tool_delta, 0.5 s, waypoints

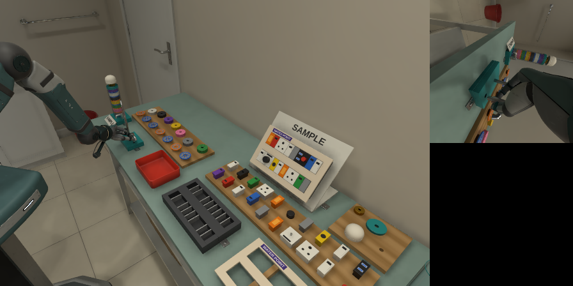R -392 660 982, 73 57 38, -46 0 89, 4, tips 15 32 124, 16 59 126, 7 44 67. Base. Camera 718, -1 58 81, 100 1 0

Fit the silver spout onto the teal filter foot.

R504502500500500500496t500505499i500495498m500500500 B500500500
